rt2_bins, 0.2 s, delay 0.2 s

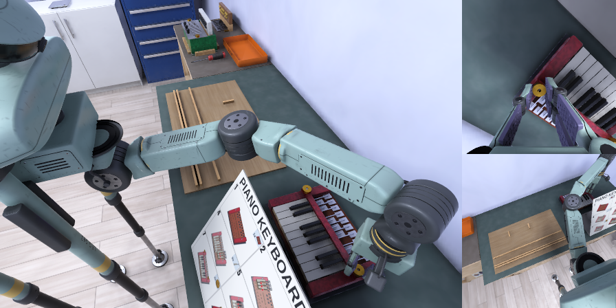R 731 -406 77, 0 0 -100, -63 78 0, 22. Base. Camera 436 -501 641, 16 66 -73, 96 -28 -4

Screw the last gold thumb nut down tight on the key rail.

0 127 128 128 128 128 43 219 128 128 128
